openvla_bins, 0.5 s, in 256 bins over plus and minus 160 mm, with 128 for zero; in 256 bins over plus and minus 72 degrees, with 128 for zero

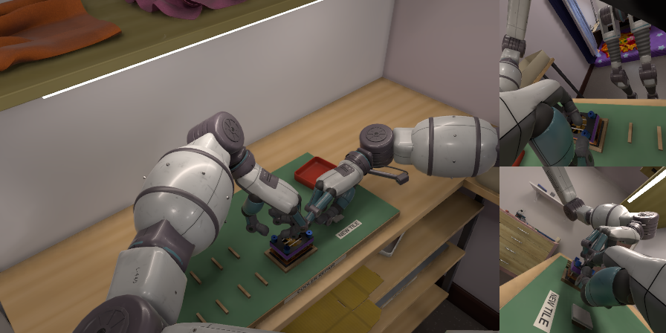R 151 137 1054, -44 87 21, -64 -15 -75, 0, tips 44 95 117, 40 136 150, 8 49 80. L 53 144 965, 4 78 63, -98 -9 17, 11, tips 24 -36 133, 26 -80 136, 9 -54 93. Base. Camera 799, -3 -78 -63

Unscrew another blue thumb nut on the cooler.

128 128 128 128 128 128 0 128 128 128 128 128 128 128 128 128 128 138 136 128 128 128 21 128 127 128 128 130 128 128 128 128 128 128 128
